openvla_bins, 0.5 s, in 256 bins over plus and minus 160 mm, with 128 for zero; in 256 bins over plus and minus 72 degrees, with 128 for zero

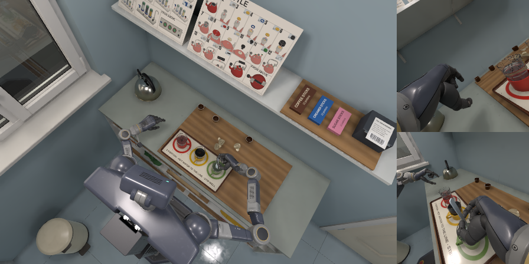R 109 185 1446, -78 32 53, -11 -91 39, 0, tips 18 35 106, 19 57 108, 6 45 63, -10 43 56, -22 42 51. L -237 -51 1550, 55 -4 83, -63 63 45, 32, tips 15 -14 125, 15 -79 126, 6 -44 74, -10 -40 66, -22 -39 60. Base. Camera 2347, 5 -42 -91

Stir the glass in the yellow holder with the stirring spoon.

139 135 126 128 128 128 0 128 128 128 128 128 128 128 128 128 128 128 128 128 128 128 128 128 128 128 128 128 85 128 128 128 128 128 128 128 128 128 128 128 128 128 128 128 128 128 128
